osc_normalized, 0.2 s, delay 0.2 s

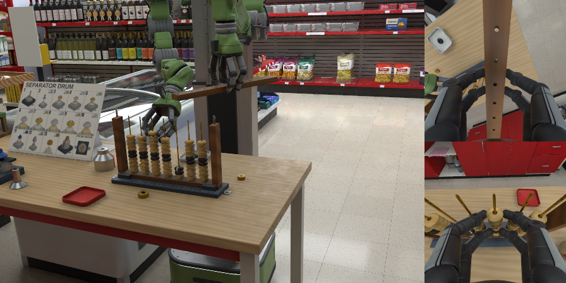R 593 3 960, 76 -5 -64, -7 -100 0, 23, tips 19 -20 147, 18 19 147, -18 13 145, -18 -11 145. L 585 246 1120, 0 0 -100, 56 83 0, 28, tips 18 22 146, 18 -22 146, -18 -22 146, -18 22 146. Base. Camera 1817 652 1372, -89 -33 -31, -34 94 -5

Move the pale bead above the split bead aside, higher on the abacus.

[0.000, 0.000, 0.000, 0.000, 0.000, 0.000, 0.57, 0.000, -0.011, 0.001, 0.000, 0.022, 0.001, 0.000, 0.013, 0.000, 0.000, -0.014, 0.001, 0.000, 0.000, 0.000, 0.000, 0.000, 0.000, 0.80, 0.000, 0.000, 0.000, 0.000, 0.000, 0.000, 0.000, 0.000, 0.000, 0.000, 0.000, 0.000, 0.000, 0.000, 0.000]
